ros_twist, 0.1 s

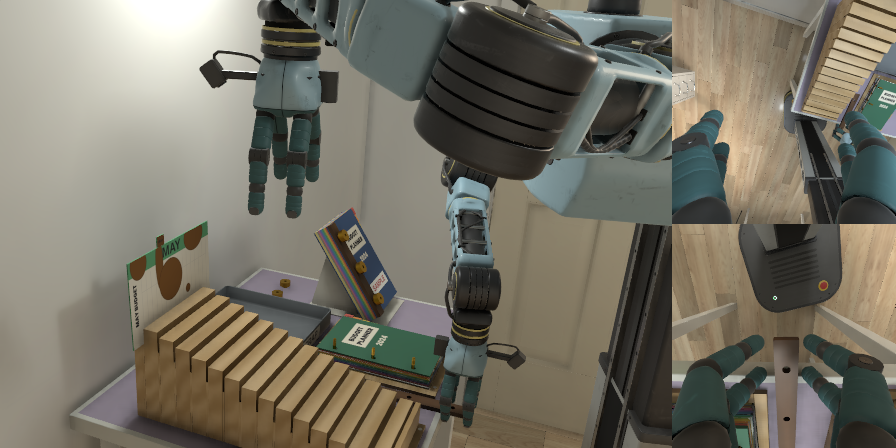R 159 -80 10, 0 0 -100, 23 97 0, 36, tips 19 -26 131, 19 26 131, -19 26 131, -19 -26 131. L 415 218 461, 0 0 -100, 0 -100 0, 112, tips 19 66 131, 19 -66 131, -19 -66 131, -19 66 131. Base. Camera 301 895 663, 8 -94 -33, -99 -11 6

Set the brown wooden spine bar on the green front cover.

right_twist: {linear: {x: 0.002, y: 0.010, z: -0.001}, angular: {x: 0.00, y: 0.00, z: 0.00}}
right_gripper: {position: 0.016}
right_thumb: {thumb_x: 0.000, thumb_y: 0.070, thumb_z: 0.000}
right_index: {index_x: 0.000, index_y: -0.060, index_z: 0.000}
right_middle: {middle_x: 0.000, middle_y: -0.060, middle_z: 0.000}
right_ring: {ring_x: 0.000, ring_y: 0.060, ring_z: 0.000}
left_twist: {linear: {x: 0.000, y: 0.000, z: 0.000}, angular: {x: 0.00, y: 0.00, z: 0.00}}
left_gripper: {position: 0.112}
left_thumb: {thumb_x: 0.000, thumb_y: 0.000, thumb_z: 0.000}
left_index: {index_x: 0.000, index_y: 0.000, index_z: 0.000}
left_middle: {middle_x: 0.000, middle_y: 0.000, middle_z: 0.000}
left_ring: {ring_x: 0.000, ring_y: 0.000, ring_z: 0.000}
cmd_vel: {linear: {x: 0.000, y: 0.000}, angular: {z: 0.00}}
